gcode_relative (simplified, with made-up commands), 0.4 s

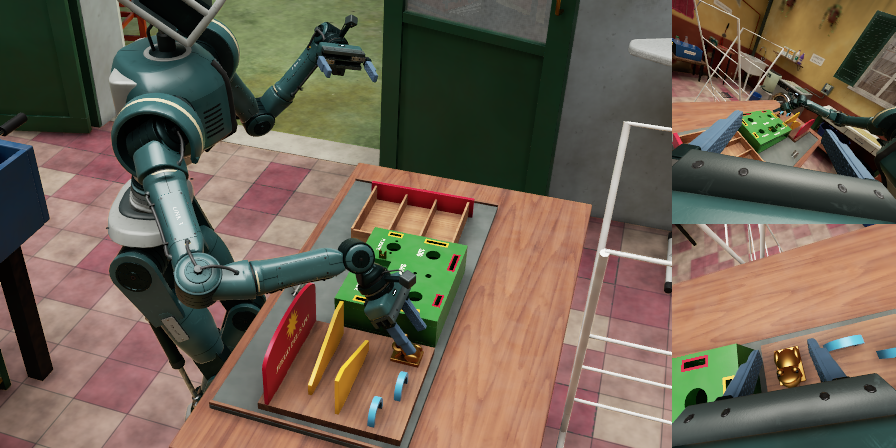R 576 -408 890, 57 -17 -80, -28 -96 0, 64. L 411 221 1160, 34 -94 -7, -91 -35 23, 110. Base. Camera 523 -1678 2034, -7 82 -57, 100 8 0

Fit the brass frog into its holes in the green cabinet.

T1 G91 G1 X0.0 Y1.6 Z-34.8 A-0.3 B0.1 C0.0 S50.7
